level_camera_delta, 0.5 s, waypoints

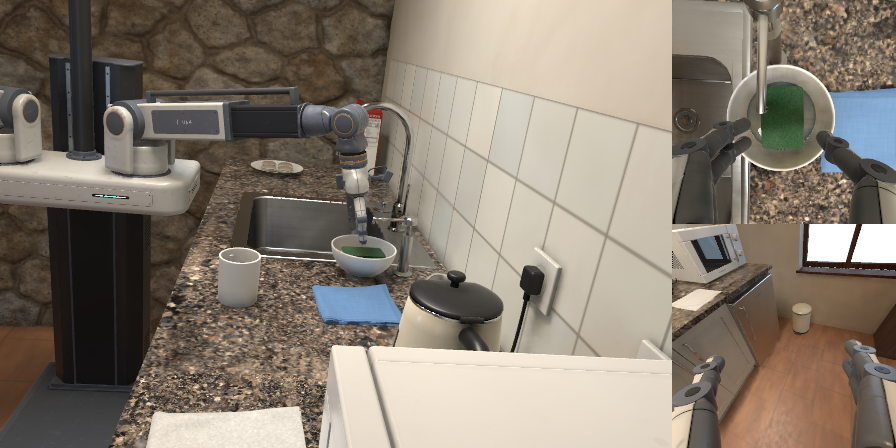R -761 335 785, 43 50 -75, -87 3 -48, 126, tips 0 -75 146, 12 74 147, -12 74 147. L 100 402 1181, 21 98 1, 9 -1 -100, 71, tips 0 45 146, 12 -44 147, -12 -44 147. Camera 511, 4 32 95, 99 -11 0

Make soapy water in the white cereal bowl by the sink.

R500500500 L449422495500500500499t500500500i500501500m500501500
